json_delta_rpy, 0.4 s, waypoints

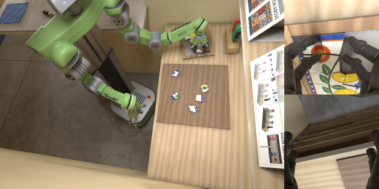R 392 -200 972, 0 0 -100, -19 98 0, 126, tips 18 -74 147, 18 74 147, -18 74 147, -18 -74 147. L 495 459 922, 8 5 -100, -88 -46 -9, 49, tips 18 33 146, 18 -33 147, -18 -28 147, -18 28 147. Base. Camera 754 -343 2050, -35 23 -91, 82 54 -18

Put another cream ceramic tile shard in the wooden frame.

{"right": {"position": {"x": -0.2, "y": -0.1, "z": 0.0}}, "left": {"position": {"x": 23.1, "y": -35.1, "z": 14.8}, "rotation": {"roll": 0.6, "pitch": 1.7, "yaw": -21.9}, "grip": 0.49, "thumb": {"thumb_x": 0.0, "thumb_y": 6.0, "thumb_z": 0.0}, "index": {"index_x": 0.0, "index_y": -6.0, "index_z": 0.0}, "middle": {"middle_x": 0.0, "middle_y": -11.5, "middle_z": -0.1}, "ring": {"ring_x": 0.0, "ring_y": 11.4, "ring_z": -0.1}}, "base": {"forward": -0.1, "left": 0.1, "turn_left": 0.0}}
